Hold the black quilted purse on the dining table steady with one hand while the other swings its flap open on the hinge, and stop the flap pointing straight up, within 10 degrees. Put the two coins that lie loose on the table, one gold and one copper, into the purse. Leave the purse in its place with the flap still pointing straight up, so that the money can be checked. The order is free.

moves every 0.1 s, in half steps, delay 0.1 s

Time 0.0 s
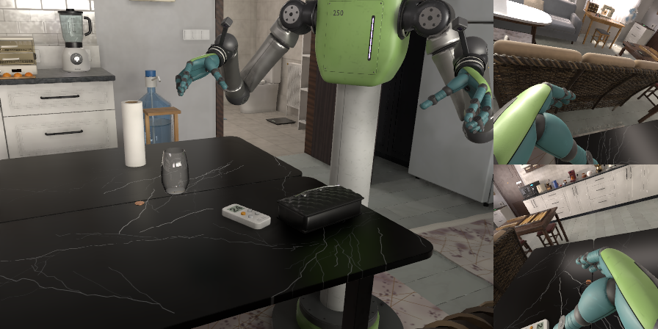C519 R470542554522558421404498472096t515488623i521606624m504606625r487607622l472604602e491565669 L605545479426560471457492590096t515512623i521394624m504394625r487393622l472396602e672572564

hold
Lt500501499i500498499
Lt500508497i500491496m500495498r500498499
Lt499515492i500484491m500490494r500492495l499495497
Lt501520487i500478485m500481487r500485490l499489492
Lt502517486m500481486r500483488l498482484
Lt500510490i500489489l499486487
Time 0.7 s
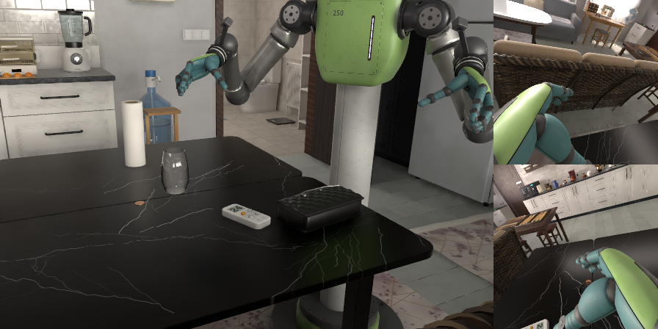C519 R470542554522558421404498472096t515488623i521606624m504606625r487607622l472604602e491565669 L604545479426560471457492590096t515526616i521381618m504384619r487386617l471391599e672572564

Li500495494m500493494r500492494
Lt499501498r500494495l499496495
Ll499497496
Rm500498500
Ri498500500m500481499r500489501l500498501
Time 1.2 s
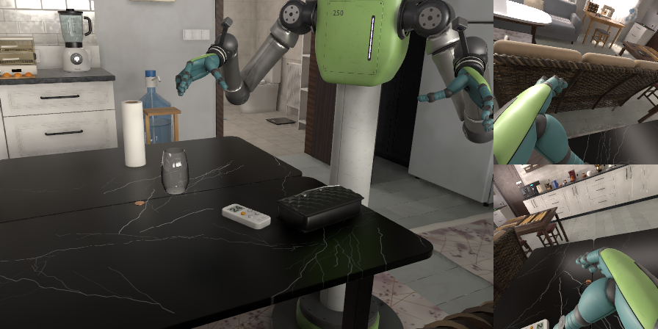C519 R470542554522558421404498472096t515488623i521606624m504606625r487607622l472604602e491565669 L604545479426560470457492590096t515536606i521370607m504370608r487370605l470377586e672572564

Ri496500500m500456485r500458494l502476507
Ri495500500m502444462r502436467l506446496
Rm502458456r503448447l507438468
Ri498500500m502481468r502475456l504461454
Rl502488462
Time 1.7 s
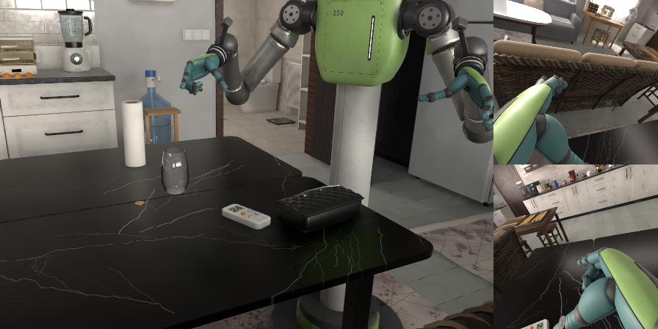C519 R470542554522558421404498472073t515488623i516605624m505548592r489543592l477551599e491565669 L604545479426560470457492590096t515536606i521370607m504369608r487369605l470376585e672572564

Rm500499494l500500484
Ri500499500m500500495r500501495l501501494 Li500500501m500501501l500501501
R508504497499496504500t500506501i499494501 L496506503t500496505i500505505m500505505r500505504l502505505
R517512491497490509500t500511501i499489501 L490512503500498498500
R528520488496482513500t500512501i500485498 L487520506i500507505m500505504r500505504
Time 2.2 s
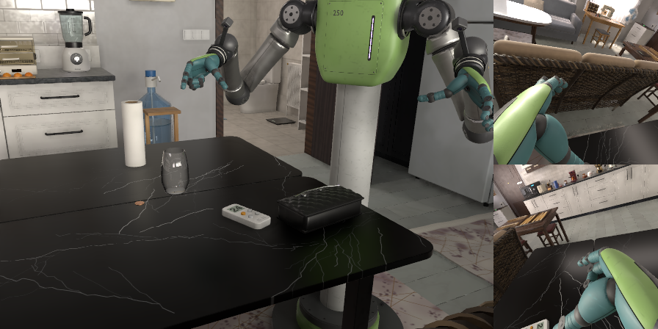C519 R470543554522558422404496471069t515489623i515603624m506543575r490540567l479539560e492565670 L604545479426560471457492590096t515535607i521371608m504371609r487370605l470379588e672572564

R538528482495478519500t500511499i500486493 L481526509498498498500t500497503m500504503r500504503
R546530481493474521500t500511494i500487486 L477532512497498496500t500497502
R547532479493472523500t500513486i501490485 L476538512497496494500t500495502i500504502m500503501
R547534479493472523500t500511484i500497492 L472540516t499500500i500500501m500501501
R549534478493472523500t500504491i501498496 L470542519499496496500t500496502i500502501m500502501
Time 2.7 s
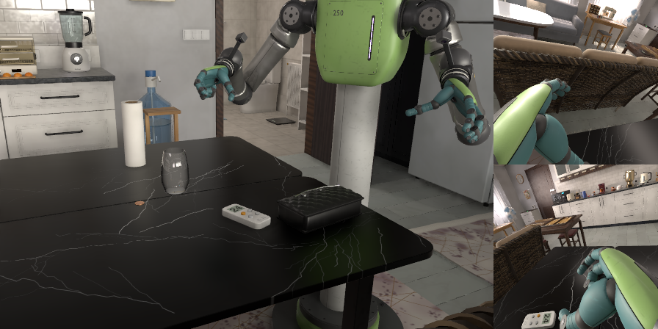C519 R481550549528559424415479452037t516509619i515580612m506543574r490540567l479539559e494566675 L599553482428562468455495589096t515529613i521378613m504377615r487377610l472383593e668575570

R547532479493472523500t500501497i500501500 L471542523499496494500t500490505i500505502m500504501
R547532479491472524500t500504500i501495498m500500499r500500498l500500499 L470542527497496494500t500501499i500501500m500500499
R547532479491472524500t500502498i500499499m501500500r500500499l500499500 L472540531497496496500t500504498i500497499m500498499e486512539
R549532478493472523500t500504500i500496499l500499500 L473538532497496496500
R547532479493472521500t501500498i500501500m500500501r500500501l500500501 L475536532497496494500
